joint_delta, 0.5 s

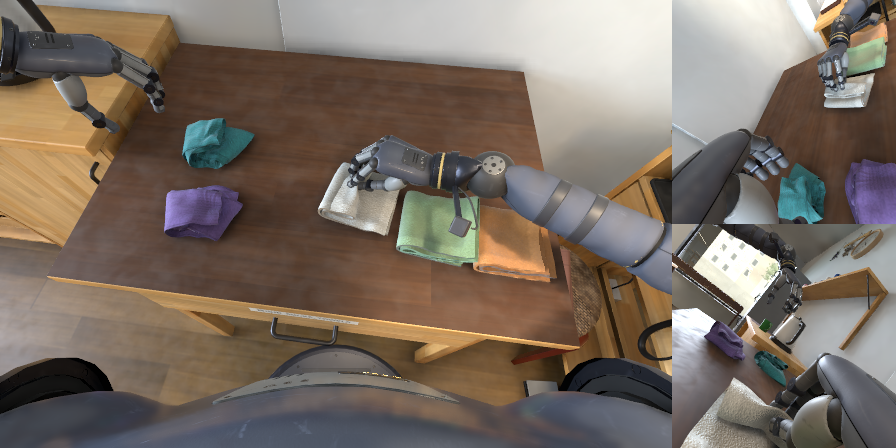R joints 37 50 -64 106 128 -23 -76, 466 -39 850, 18 62 -77, 23 73 64, 2, tips 15 35 124, 22 53 127, 1 53 127, -12 48 122, -28 49 109. L joints 70 78 -64 107 114 -60 -38, 488 301 993, 7 -12 -99, -50 86 -14, 56, tips 15 -11 124, 21 -82 125, 4 -82 125, -12 -82 122, -28 -85 109. Torso joints 654. Base. Head 0 62. Camera 114 0 1347, 47 0 -88, 0 -100 0

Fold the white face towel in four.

R568515430516435523593498t502511496i499497498m503502498r499510501l498513502 L499500500500500501499501t500500500i500500500m500499499r500500500l500500500 B500500500
